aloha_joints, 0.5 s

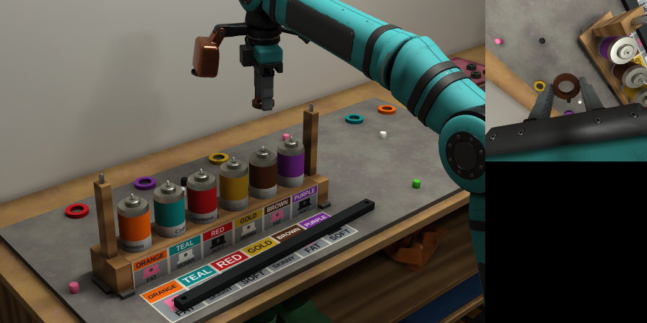R joints 21 15 67 0 98 -68, 749 -269 198, 0 -1 -100, -73 69 -1, 44. Base. Camera 29 897 738, 49 -75 -44, -84 -55 -1
[0.372, 0.261, 1.166, -0.005, 1.706, -1.188, 0.40, 0.000, 0.000, 0.000]

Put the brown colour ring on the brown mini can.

[0.249, 0.077, 1.406, 0.002, 1.653, -0.993, 0.31, 0.000, 0.000, 0.000]
